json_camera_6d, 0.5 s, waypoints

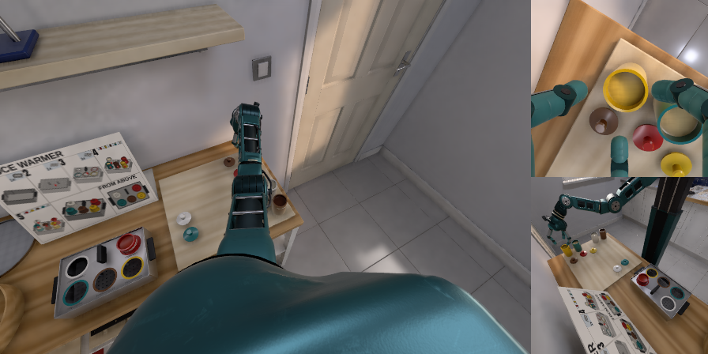R -91 -170 861, -2 37 93, 43 84 -32, 67, tips 0 -42 153, 36 21 152, -36 21 152. Base. Camera 1606, 0 -58 -82
{"arm": {"position": [-0.091, -0.170, 0.861], "rotation": [0.902, -0.393, 0.180, 0.432, 0.842, -0.323], "gripper": 0.067, "thumb": [0.000, -0.042, 0.153], "index": [0.036, 0.021, 0.152], "middle": [-0.036, 0.021, 0.152]}, "base": [0.000, 0.000, 0.000]}

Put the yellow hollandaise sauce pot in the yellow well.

{"arm": {"position": [-0.088, -0.141, 0.911], "rotation": [0.900, -0.397, 0.178, 0.434, 0.843, -0.318], "gripper": 0.068, "thumb": [0.000, -0.042, 0.153], "index": [0.036, 0.021, 0.152], "middle": [-0.036, 0.021, 0.152]}, "base": [0.000, 0.000, 0.001]}
